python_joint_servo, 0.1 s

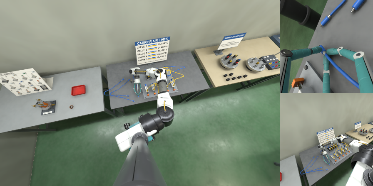R joints 71 35 -105 69 127 -92 50, 404 -202 18, -72 32 -62, 56 -25 -79, 9, tips 0 -19 201, 6 4 199, -6 4 200. Torso joints 501. Base. Head -28 69. Camera 27 -35 1140, 32 -16 -93, -46 -89 0
arm.servo_j([1.246, 0.617, -1.830, 1.200, 2.221, -1.603, 0.866])
arm.gripper.move(0.009)
arm.move_thumb(0.000, -0.019, 0.201)
arm.move_index(0.006, 0.004, 0.199)
arm.move_middle(-0.006, 0.004, 0.200)
torso.move(0.501)
base.move(0.000, 0.000, 0.000)
head.move(-0.482, 1.200)

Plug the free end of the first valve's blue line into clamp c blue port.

arm.gripper.move(0.000)
arm.move_thumb(0.000, -0.011, 0.200)
arm.move_index(0.005, 0.003, 0.199)
arm.move_middle(-0.005, 0.003, 0.199)
